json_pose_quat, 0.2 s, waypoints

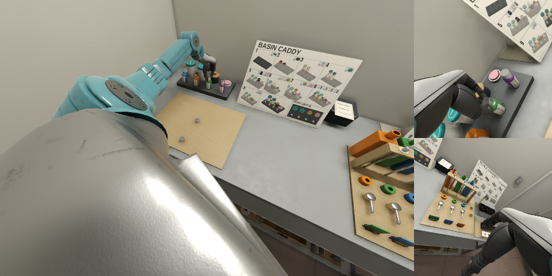R 461 -391 261, 0 -1 -100, 100 0 0, 96, tips 15 -12 123, 21 106 124, 4 106 125. L 519 645 98, 0 0 -100, -98 -18 0, 9, tips 15 -31 125, 15 -64 126, 7 -45 63. Base. Camera 106 59 538, 32 47 -82, 83 -56 0
{"right": {"position": [0.461, -0.391, 0.261], "rotation": [0.003, 0.707, 0.708, -0.001], "gripper": 0.096, "thumb": [0.015, -0.012, 0.123], "index": [0.021, 0.106, 0.124], "middle": [0.004, 0.106, 0.125]}, "left": {"position": [0.519, 0.645, 0.098], "rotation": [0.001, -0.767, 0.642, 0.002], "gripper": 0.009, "thumb": [0.015, -0.031, 0.125], "index": [0.015, -0.064, 0.126], "middle": [0.007, -0.045, 0.063]}, "base": [0.000, 0.000, 0.000]}

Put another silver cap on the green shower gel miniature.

{"left": {"gripper": 0.007}}
